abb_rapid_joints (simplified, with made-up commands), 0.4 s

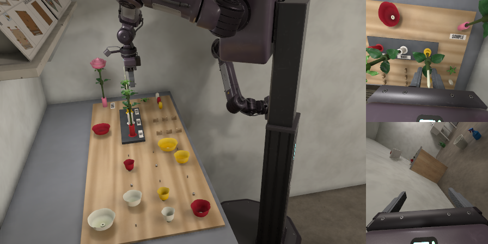R joints 37 14 -142 82 -79 14 -166, -102 -291 833, -82 -55 -18, -21 57 -79, 110. L joints 110 19 -125 89 -62 19 14, 521 104 1038, 0 0 -100, 57 -82 0, 24. Torso joints 852. Base. Camera -244 1259 1552, 37 -81 -46, -92 -40 -4
T_ROB_R: MoveAbsJ [36.8,13.5,-141.8,82.0,-78.7,13.8,-166.5], v10, fine, tool0;
T_ROB_R: g_MoveTo 110.0;
T_ROB_L: MoveAbsJ [109.8,19.2,-124.9,89.2,-61.9,18.9,13.9], v10, fine, tool0;
T_ROB_L: g_MoveTo 24.3;
Set_torso [851.7];
Set_base [0.0,0.0,0.0];

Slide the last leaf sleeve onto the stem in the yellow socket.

T_ROB_L: g_MoveTo 35.3;
Set_base [-0.1,0.2,0.0];
